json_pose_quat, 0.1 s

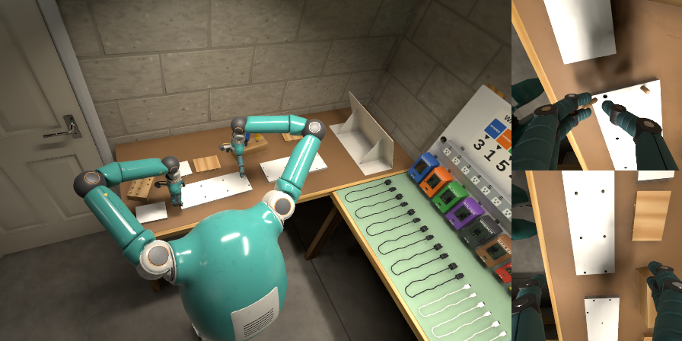R 411 -246 173, 1 -1 -100, 99 -13 1, 126, tips 0 -81 142, 12 79 144, -12 80 144. L 395 44 66, -8 -5 -100, 89 -45 -5, 14, tips 0 16 146, 12 -15 147, -12 -15 146. Base. Camera -363 252 1234, 50 -40 -77, -50 -85 12
{"right": {"position": [0.411, -0.246, 0.173], "rotation": [0.005, 0.753, 0.658, 0.001], "gripper": 0.126, "thumb": [0.000, -0.081, 0.142], "index": [0.012, 0.079, 0.144], "middle": [-0.012, 0.080, 0.144]}, "left": {"position": [0.395, 0.044, 0.066], "rotation": [0.000, -0.849, -0.526, 0.046], "gripper": 0.014, "thumb": [0.000, 0.016, 0.146], "index": [0.012, -0.015, 0.147], "middle": [-0.012, -0.015, 0.146]}, "base": [0.000, 0.000, 0.000]}

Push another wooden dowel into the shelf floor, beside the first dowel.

{"right": {"position": [0.412, -0.246, 0.174], "rotation": [0.005, 0.753, 0.658, 0.002], "thumb": [0.000, -0.082, 0.142], "middle": [-0.012, 0.080, 0.143]}, "left": {"position": [0.396, 0.045, 0.066], "rotation": [-0.001, -0.801, -0.594, 0.079], "thumb": [0.000, 0.015, 0.145], "index": [0.012, -0.016, 0.147]}}
